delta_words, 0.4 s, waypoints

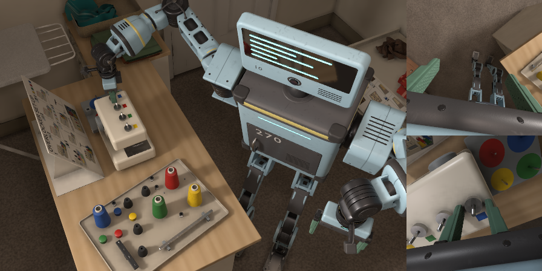R -340 1216 1135, 1 100 0, -21 1 98, 36. L 352 1024 459, -1 100 0, -90 -1 43, 110. Base. Camera 1430, 1 79 61, 100 -1 0

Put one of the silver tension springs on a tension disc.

R right 10 up 64 near 14 close 6 B500500500
